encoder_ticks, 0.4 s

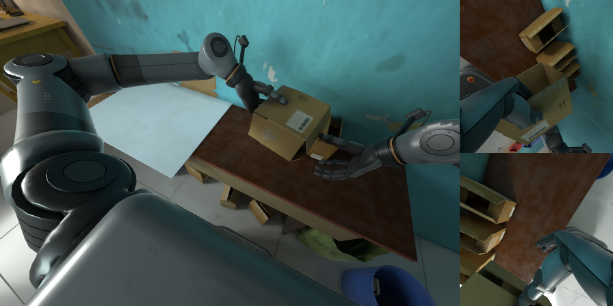R joints 45 81 -46 116 -76 64 -37, 472 -102 758, 21 89 -41, -10 -40 -91, 96, tips 17 -13 122, 29 105 124, 6 107 125, -18 107 121. L joints 59 83 -62 109 -43 50 -74, 508 61 855, 2 -100 -2, -13 -2 99, 0, tips 17 -41 123, 24 -54 124, 6 -53 125, -13 -51 121. Torso joints 394. Camera 114 32 1137, 51 25 -82, 44 -90 0
2559,2975,1525,3373,1180,2773,1632,96,17,-13,122,29,105,124,6,107,125,-18,107,121,2714,2992,1348,3291,1563,2613,1207,0,17,-41,123,24,-54,124,6,-53,125,-13,-51,121,394

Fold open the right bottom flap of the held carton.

2582,2958,1505,3366,1168,2771,1646,96,17,-13,122,29,107,124,6,107,125,-18,106,121,2712,2991,1348,3291,1563,2612,1205,0,23,-69,109,23,-36,116,6,-47,122,-13,-48,120,395
